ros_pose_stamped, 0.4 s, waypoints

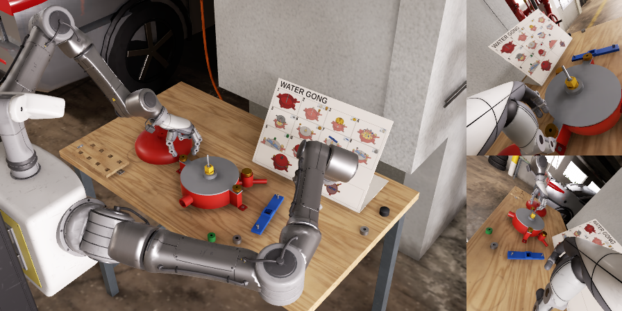R 613 -401 174, 0 1 -100, 39 92 0, 24, tips 15 23 122, 17 78 124, 7 47 80, -11 44 72. L 620 94 99, 0 -1 -100, -84 55 0, 46, tips 13 -20 134, 25 -82 135, 7 -82 136, -11 -43 71. Base. Camera -378 -1061 1273, 57 54 -62, 66 -75 -3
right_pose: {position: {x: 0.6132, y: -0.4010, z: 0.1738}, orientation: {x: -0.199, y: -0.980, z: -0.003, w: 0.001}}
right_gripper: {position: 0.0238}
right_thumb: {thumb_x: 0.0151, thumb_y: 0.0225, thumb_z: 0.1218}
right_index: {index_x: 0.0172, index_y: 0.0782, index_z: 0.1236}
right_middle: {middle_x: 0.0069, middle_y: 0.0468, middle_z: 0.0802}
right_ring: {ring_x: -0.0107, ring_y: 0.0439, ring_z: 0.0715}
left_pose: {position: {x: 0.6196, y: 0.0941, z: 0.0986}, orientation: {x: 0.476, y: -0.880, z: 0.005, w: 0.005}}
left_gripper: {position: 0.0459}
left_thumb: {thumb_x: 0.0135, thumb_y: -0.0198, thumb_z: 0.1343}
left_index: {index_x: 0.0254, index_y: -0.0817, index_z: 0.1353}
left_middle: {middle_x: 0.0066, middle_y: -0.0820, middle_z: 0.1355}
left_ring: {ring_x: -0.0107, ring_y: -0.0435, ring_z: 0.0713}
base: {forward: 0.0000, left: 0.0000, turn_left: 0.000}

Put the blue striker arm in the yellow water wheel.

right_pose: {position: {x: 0.6134, y: -0.4002, z: 0.1739}, orientation: {x: -0.199, y: -0.980, z: -0.003, w: 0.001}}
right_thumb: {thumb_x: 0.0144, thumb_y: 0.0225, thumb_z: 0.1217}
right_index: {index_x: 0.0172, index_y: 0.0784, index_z: 0.1236}
right_middle: {middle_x: 0.0069, middle_y: 0.0468, middle_z: 0.0803}
right_ring: {ring_x: -0.0107, ring_y: 0.0439, ring_z: 0.0716}
left_pose: {position: {x: 0.6195, y: 0.0869, z: 0.1369}, orientation: {x: 0.594, y: -0.804, z: 0.001, w: -0.002}}
left_gripper: {position: 0.0464}
left_thumb: {thumb_x: 0.0132, thumb_y: -0.0199, thumb_z: 0.1343}
left_index: {index_x: 0.0258, index_y: -0.0815, index_z: 0.1356}
left_middle: {middle_x: 0.0072, middle_y: -0.0823, middle_z: 0.1352}
left_ring: {ring_x: -0.0106, ring_y: -0.0435, ring_z: 0.0714}
base: {forward: 0.0000, left: 0.0001, turn_left: 0.000}
